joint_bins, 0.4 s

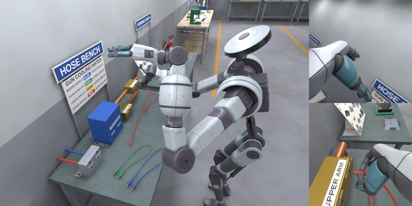R joints 67 11 -31 89 -1 -110 121, 876 -123 194, 52 27 -81, 6 -96 -28, 2, tips 25 41 133, 28 72 136, 9 56 78. L joints 71 64 8 130 33 -92 94, 568 493 755, 95 -16 -28, -27 -87 -41, 119, tips 21 14 152, 30 -130 154, 6 -130 154. Torso joints 508. Base. Camera 53 1179 1058, 39 -73 -57, -89 -45 -4

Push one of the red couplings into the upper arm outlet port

132 136 121 128 142 135 132 0 128 128 128 128 128 128 128 128 128 129 128 128 128 128 128 128 255 128 128 128 128 128 128 128 128 128 128 128 128 128
